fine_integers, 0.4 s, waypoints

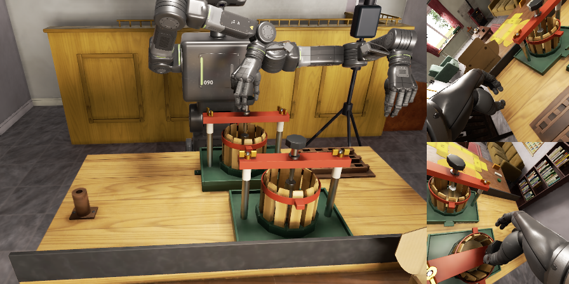R 324 78 287, 0 0 -100, 79 -61 0, 75, tips 19 -3 124, 24 87 126, 6 88 126, -10 40 66, -22 39 60. L 417 506 282, 1 0 -100, -96 26 -1, 19, tips 15 -29 125, 24 -64 126, 7 -64 126, -10 -40 66, -21 -39 60. Base. Camera 1340 -110 674, -88 7 -46, 7 100 0
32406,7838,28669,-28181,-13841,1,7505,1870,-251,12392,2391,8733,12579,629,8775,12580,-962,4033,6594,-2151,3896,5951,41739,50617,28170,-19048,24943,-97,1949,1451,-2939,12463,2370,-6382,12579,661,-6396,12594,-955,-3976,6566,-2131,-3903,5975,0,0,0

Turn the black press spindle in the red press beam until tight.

34643,5252,28467,-28197,-13823,-41,6115,1665,1201,12432,2388,8752,12578,625,8794,12582,-962,4032,6575,-2132,3898,5963,41900,50561,28129,-19049,24946,-68,1950,1455,-2928,12465,2368,-6387,12577,659,-6401,12591,-960,-3975,6574,-2114,-3904,5979,14,-11,-3
